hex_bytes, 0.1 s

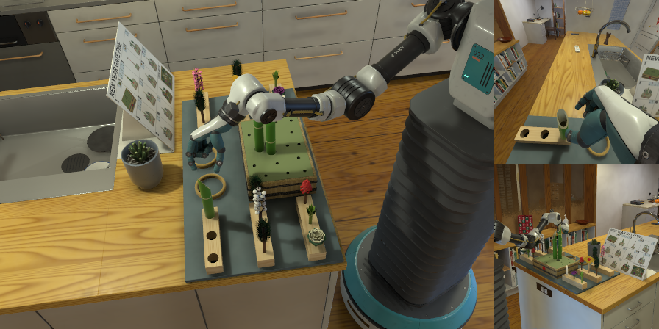R -156 838 762, -8 86 -51, -99 1 17, 28, tips 15 17 124, 15 76 125, 7 43 74, -10 40 66, -22 39 59. Base. Camera 1054, -4 74 67, 100 6 0

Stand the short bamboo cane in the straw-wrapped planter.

80080F88F86388376EB62800800800800800800800800800800800800800800800800800800
